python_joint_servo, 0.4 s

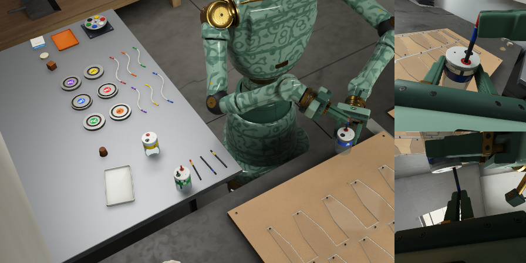R joints 46 23 -36 110 42 -59 33, 620 -54 207, 79 54 -27, -56 83 0, 5. L joints 78 23 -92 85 -12 -17 -85, 639 -56 128, 64 -74 -21, -75 -66 1, 55. Torso joints 290. Camera 1481 -888 1468, -62 23 -75, 43 90 -8
right.servo_j([0.809, 0.402, -0.635, 1.921, 0.736, -1.030, 0.581])
right.gripper.move(0.005)
left.servo_j([1.357, 0.401, -1.597, 1.476, -0.213, -0.294, -1.482])
left.gripper.move(0.055)
torso.move(0.290)

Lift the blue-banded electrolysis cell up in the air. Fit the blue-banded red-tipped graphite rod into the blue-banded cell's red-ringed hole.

right.servo_j([0.737, 0.404, -0.650, 1.881, 0.662, -0.914, 0.528])
right.gripper.move(0.000)
left.servo_j([1.356, 0.402, -1.596, 1.477, -0.215, -0.295, -1.482])
left.gripper.move(0.045)
